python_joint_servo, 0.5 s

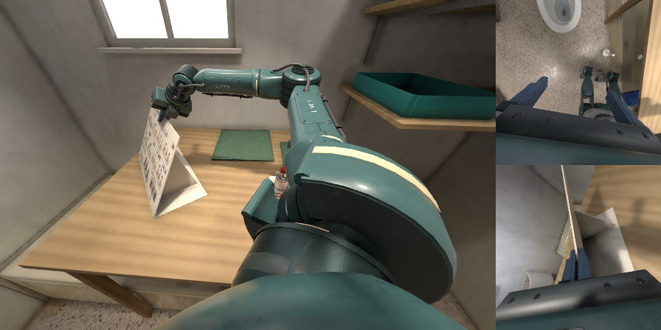R joints 122 66 -121 87 -93 44 62, 621 -423 1072, 75 5 -67, -39 -78 -49, 3. L joints -5 125 37 118 -45 96 -136, 307 281 1162, 0 0 -100, 0 -100 0, 110. Torso joints 365. Base. Head -61 38. Camera 72 -75 1305, 39 -69 -61, -87 -49 0
right.servo_j([2.134, 1.156, -2.105, 1.526, -1.620, 0.761, 1.082])
right.gripper.move(0.003)
left.servo_j([-0.094, 2.178, 0.652, 2.056, -0.790, 1.679, -2.376])
left.gripper.move(0.110)
torso.move(0.365)
base.move(0.000, 0.000, 0.000)
head.move(-1.056, 0.661)

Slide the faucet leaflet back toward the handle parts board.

right.servo_j([2.116, 1.256, -2.046, 1.514, -1.409, 0.783, 0.715])
right.gripper.move(0.000)
left.servo_j([-0.093, 2.177, 0.652, 2.057, -0.791, 1.679, -2.375])
